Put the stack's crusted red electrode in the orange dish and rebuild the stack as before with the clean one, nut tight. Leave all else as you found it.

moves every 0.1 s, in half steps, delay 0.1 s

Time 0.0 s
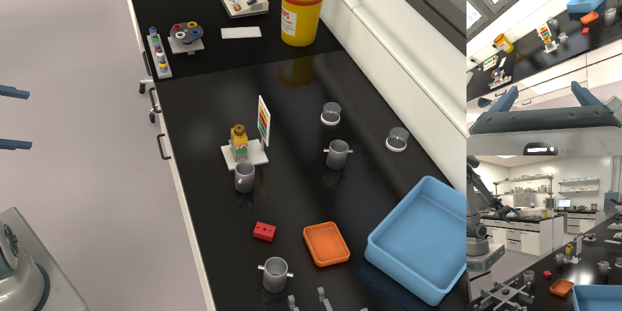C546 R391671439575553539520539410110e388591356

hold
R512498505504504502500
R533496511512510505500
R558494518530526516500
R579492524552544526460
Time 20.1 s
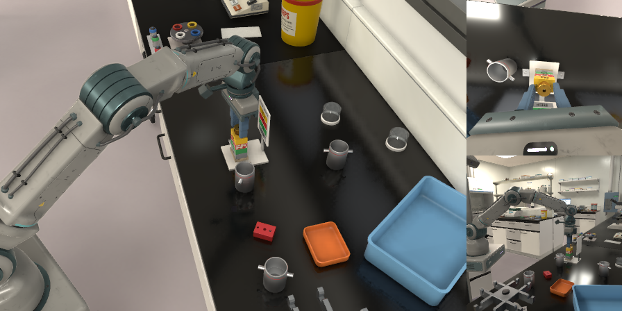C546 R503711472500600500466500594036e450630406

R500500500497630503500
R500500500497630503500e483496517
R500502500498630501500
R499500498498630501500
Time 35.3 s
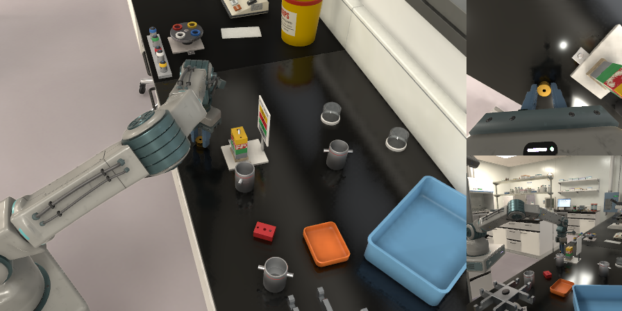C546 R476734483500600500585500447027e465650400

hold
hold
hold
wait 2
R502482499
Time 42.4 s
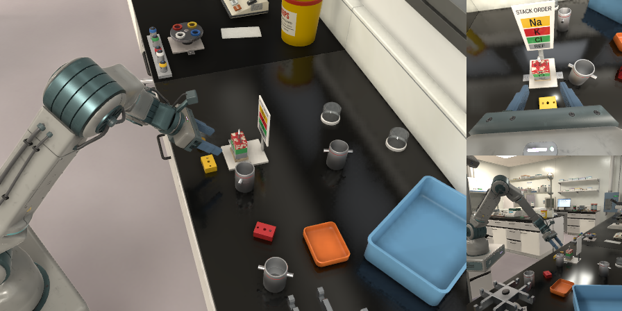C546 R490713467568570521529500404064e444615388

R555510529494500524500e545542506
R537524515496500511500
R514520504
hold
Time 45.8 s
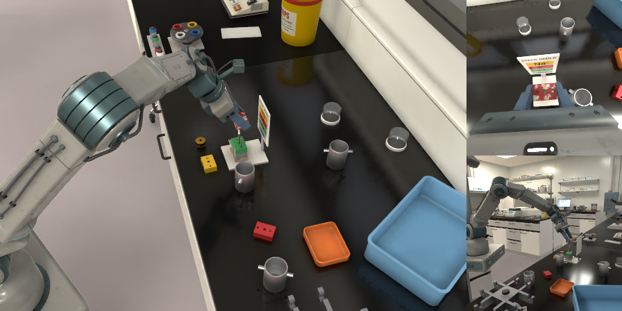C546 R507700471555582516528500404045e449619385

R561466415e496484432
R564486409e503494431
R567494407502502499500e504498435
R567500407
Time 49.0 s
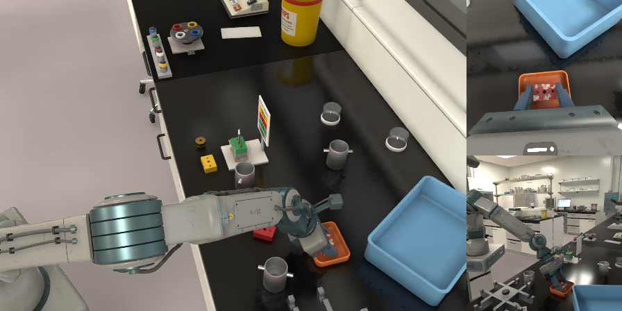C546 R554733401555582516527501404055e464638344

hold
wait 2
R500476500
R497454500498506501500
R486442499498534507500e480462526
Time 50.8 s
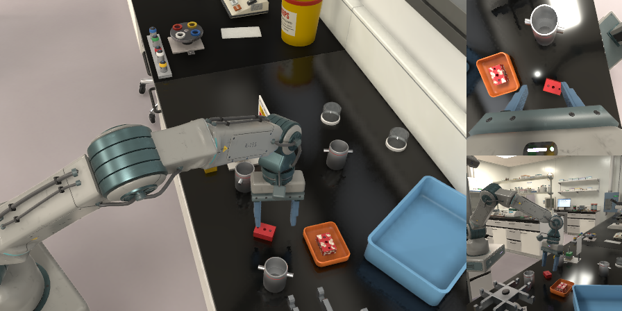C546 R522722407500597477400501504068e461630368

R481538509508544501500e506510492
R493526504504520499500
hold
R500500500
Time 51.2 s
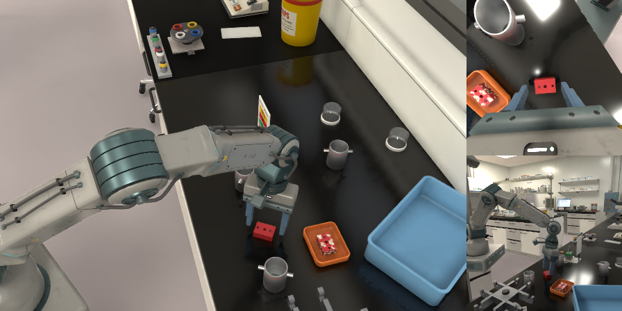C546 R518729408495598484405500532068e462631368

hold
hold
R497512500501498502500
R497524500
R497530500500498500500
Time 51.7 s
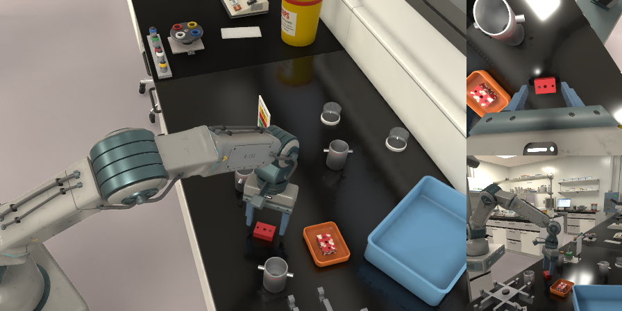C546 R518729409495599484405500532068e462631368

R500526500
R499516498
R502508499
R500502500
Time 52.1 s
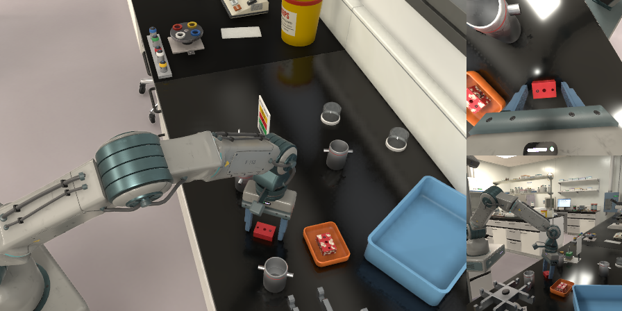C546 R517734409495599484405500531068e463633368

R500500500500500500460
R500500500500500500460
R500500500500500500460
R500500500500500500490
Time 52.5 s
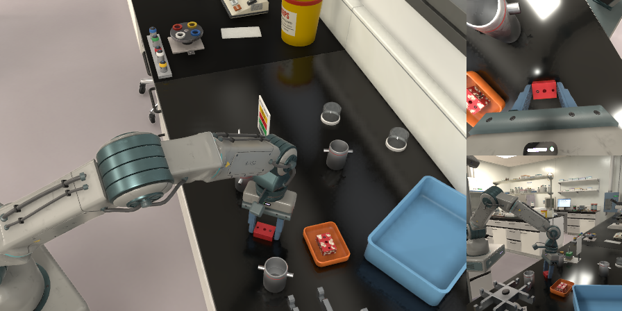C546 R518735408495599484405500531045e463633368

R500500500500500500490
R500500500500500500490
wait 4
R500490500
R500476500500496500500
R499442508500474500500
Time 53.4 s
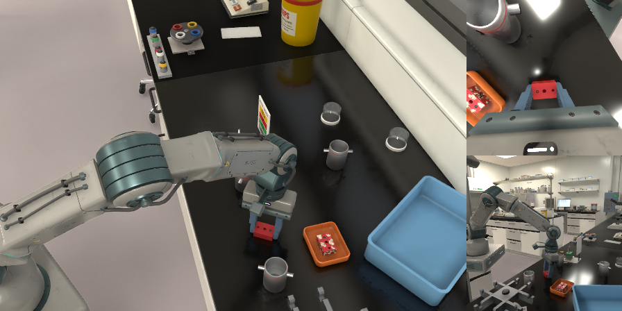C546 R518733409495599484405500531045e463633368

R497412518500450500500
R493394538502428499500
R488400556502414499500e473466500
R484414575502406499500e481478509
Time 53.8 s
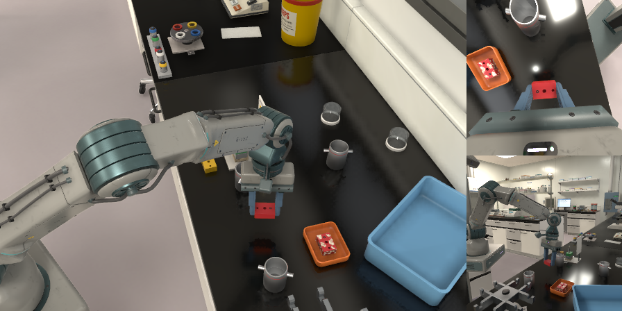C546 R517717414501599483400500494045e458626368

R480426589502406499500e486486518
R477438601502406499500e493494528
R475448607502406499500e499502533
R476462612502406499500e508512536
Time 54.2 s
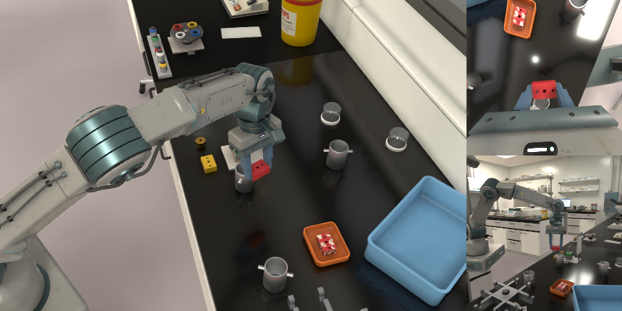C546 R513702432511599487424500435045e455623371

R473474614502408499500e512520540
R470488617503408497500e516528545
R470500617503408497500
R473520612503410497500
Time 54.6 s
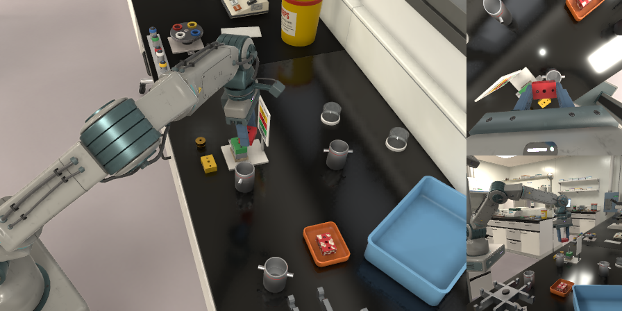C546 R508698455516599496478500402045e457626379

R475538599502418499500
R483548566502442499500
R492544531502470499500
R498528507
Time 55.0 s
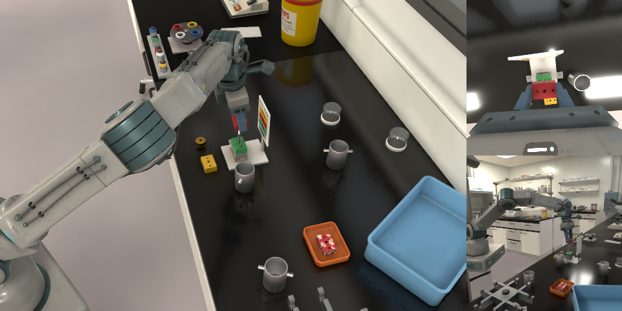C546 R504705472516599504527500404045e461635388

R500512500501498502500
hold
hold
hold
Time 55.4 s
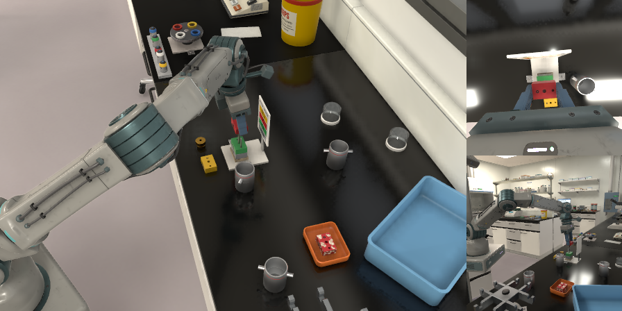C546 R504708473516599505529500404045e462637389

hold
R500500497
R499504496499500498500
R499508496
R499512498
R500512500
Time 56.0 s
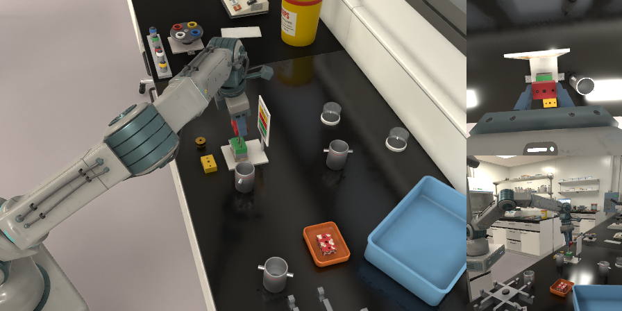C546 R503708472516599505529500404045e462636388

R500510500
R500510500
R500514500
R500500500
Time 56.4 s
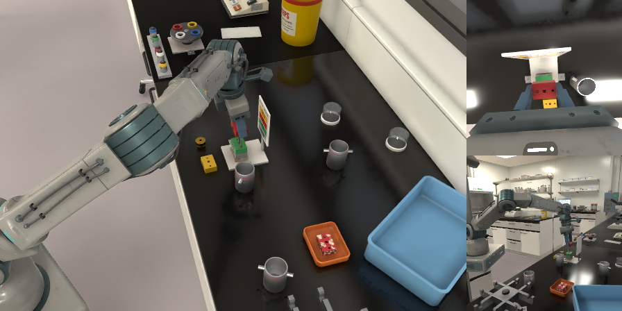C546 R503710472517598505529500404045e462637388

hold
hold
hold
hold
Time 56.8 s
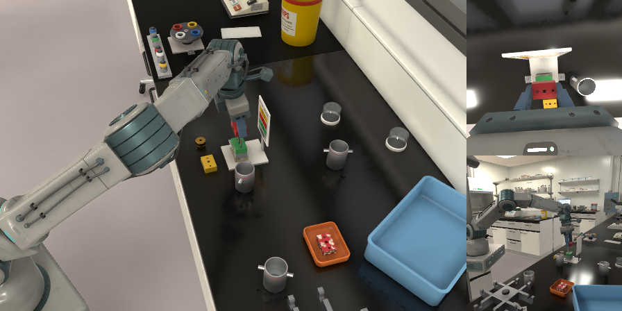C546 R503710472516599505529500404045e462637388

hold
R501500502
hold
R504500502
R503502500
R501504502
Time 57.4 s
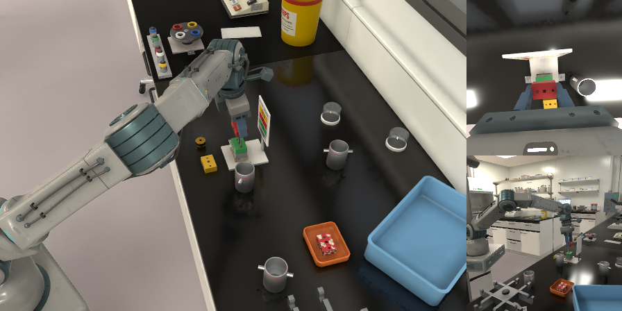C546 R504710472516599505529500404045e462637389

R500508500
R500510500
hold
R501500502
hold
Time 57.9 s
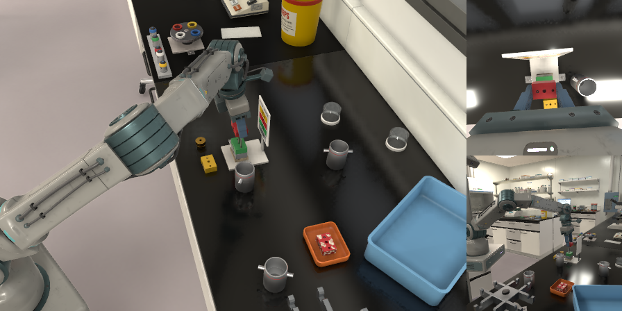C546 R504711472516599505529500404045e463637389

hold
hold
R502500499
hold
hold
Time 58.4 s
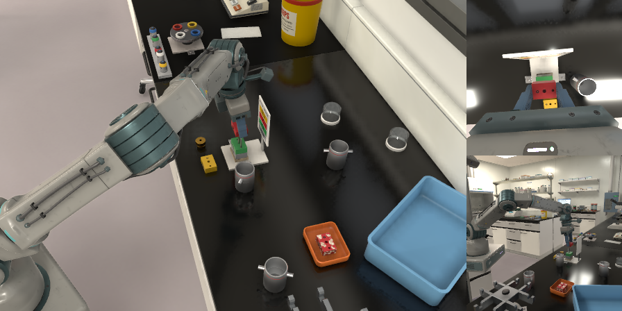C546 R504710472516599505529500404045e462637389

R503504500
R503506500
R503510500
hold
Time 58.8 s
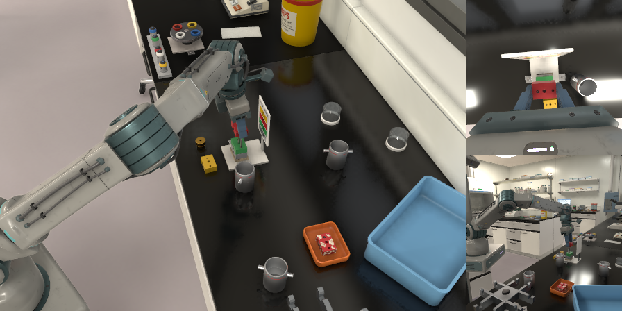C546 R504710472516599505529500404045e463637389

R503506500502500499500
R503504500
R503506500
hold
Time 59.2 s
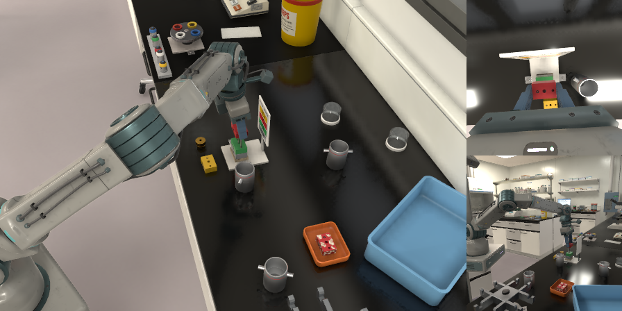C546 R504711472516599505529500404045e463637389

R503506500
hold
R503506500
hold
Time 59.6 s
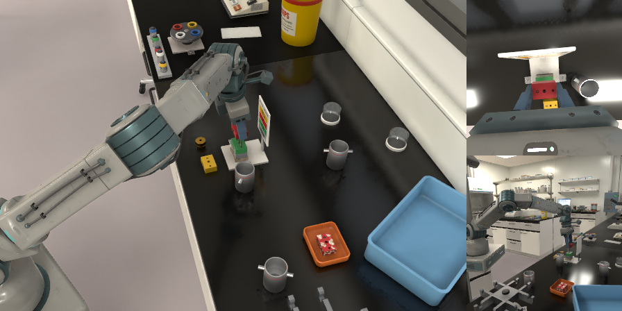C546 R504712472516599505529500404045e463638389

R503506500
hold
R503506500
R502506499
